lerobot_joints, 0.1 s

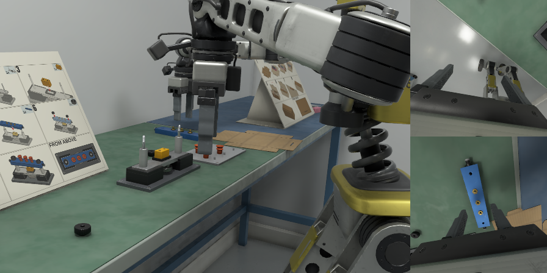R joints 75 74 -77 93 -94 89 46, 427 -428 69, -1 0 -100, -45 -89 1, 54. L joints 90 79 -74 133 101 -102 55, 301 292 166, 0 0 -100, 0 -100 0, 110. Torso joints 403. Base. Camera 255 1020 331, 7 -97 -22, -100 -8 5
{"right_j1.pos": 75.2, "right_j2.pos": 73.7, "right_j3.pos": -77.1, "right_j4.pos": 93.2, "right_j5.pos": -94.2, "right_j6.pos": 89.3, "right_j7.pos": 45.9, "right_grip.pos": 49, "left_j1.pos": 90.0, "left_j2.pos": 79.4, "left_j3.pos": -73.6, "left_j4.pos": 133.2, "left_j5.pos": 101.4, "left_j6.pos": -101.9, "left_j7.pos": 55.0, "left_grip.pos": 100, "t1.pos": 402.6, "forward.pos": 0.0, "left.pos": 0.0, "turn_left.pos": 0.0}

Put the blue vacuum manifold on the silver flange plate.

{"right_j1.pos": 74.1, "right_j2.pos": 73.2, "right_j3.pos": -77.5, "right_j4.pos": 92.7, "right_j5.pos": -94.7, "right_j6.pos": 87.8, "right_j7.pos": 45.8, "right_grip.pos": 46, "left_j1.pos": 90.0, "left_j2.pos": 79.3, "left_j3.pos": -73.6, "left_j4.pos": 133.1, "left_j5.pos": 101.4, "left_j6.pos": -101.9, "left_j7.pos": 55.1, "left_grip.pos": 100, "t1.pos": 402.6, "forward.pos": -0.1, "left.pos": 0.0, "turn_left.pos": 0.0}
